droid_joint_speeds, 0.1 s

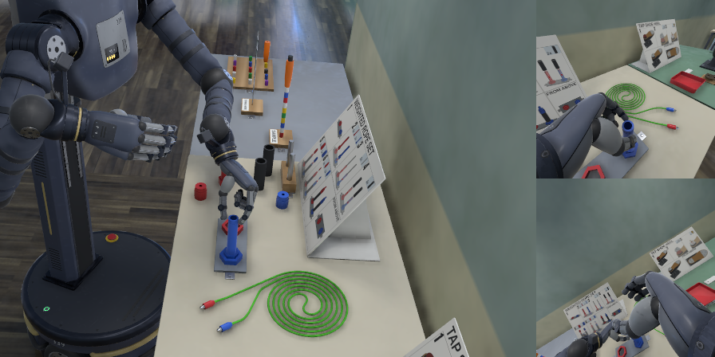R joints 10 49 40 113 -84 81 -131, 456 -378 452, 25 89 -39, 97 -25 5, 49, tips 15 15 124, 21 79 126, 4 79 125, -12 80 122, -27 82 110. L joints 49 -1 -69 80 16 -58 87, 555 -206 140, 2 -56 -83, -100 0 -3, 16, tips 15 -25 124, 15 -69 125, 7 -43 71, -10 -40 64, -21 -39 58. Torso joints 723. Base. Camera 930 -1209 1024, -23 78 -58, 93 34 9

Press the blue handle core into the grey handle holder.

[0.00, 0.00, 0.00, 0.00, 0.00, 0.00, 0.00, 0.48, 0.000, 0.000, 0.000, 0.000, 0.000, 0.000, 0.000, 0.000, 0.000, 0.000, 0.000, 0.000, 0.000, 0.000, 0.000, 0.04, -0.01, 0.05, 0.07, 0.04, -0.11, -0.03, 0.89, -0.001, -0.026, 0.000, 0.000, 0.018, 0.000, 0.000, -0.005, 0.014, 0.000, 0.000, 0.010, 0.000, 0.000, 0.000, 0.000, 0.000, 0.000, 0.00]
